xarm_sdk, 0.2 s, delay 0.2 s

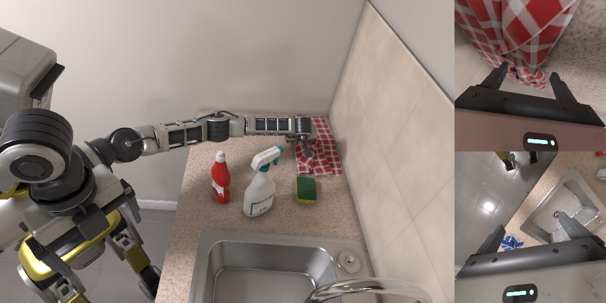R 340 37 410, 0 0 -100, 0 100 0, 110. L 276 832 41, -22 56 -80, -79 -58 -19, 86. Base. Camera 623 20 822, -47 51 -72, 73 68 0
right.set_servo_cartesian([339.7, 37.2, 409.9, 180.0, 0.0, 180.0])
right.set_gripper_position(850)
left.set_servo_cartesian([276.5, 831.7, 40.5, -166.9, 34.6, -46.1])
left.set_gripper_position(663)
base.move(0.0, 0.0, 0.0)

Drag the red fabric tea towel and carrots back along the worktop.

right.set_servo_cartesian([339.8, 37.0, 409.9, 180.0, 0.0, 180.0])
left.set_servo_cartesian([278.0, 841.0, 23.2, -166.9, 34.6, -46.6])
left.set_gripper_position(640)
base.move(0.1, 0.0, 0.0)
